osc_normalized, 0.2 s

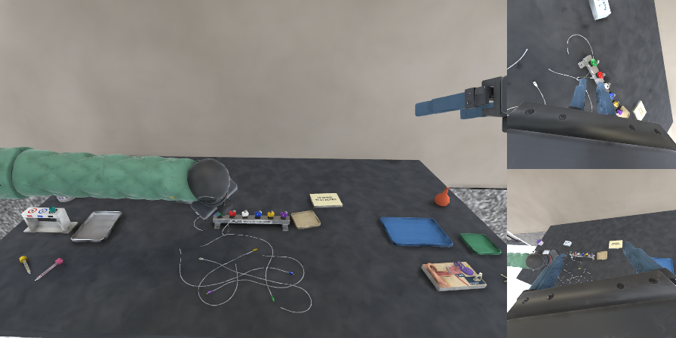R 631 -222 446, 71 55 -45, 53 -83 -18, 110. L 700 215 120, 56 12 -82, 72 -56 41, 19. Camera 150 15 589, 85 16 -51, 18 -98 0

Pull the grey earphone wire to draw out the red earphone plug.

[0.000, 0.000, 0.000, 0.000, 0.000, 0.000, -1.00, 0.009, 0.010, -0.038, -0.141, 0.035, 0.175, 0.65]
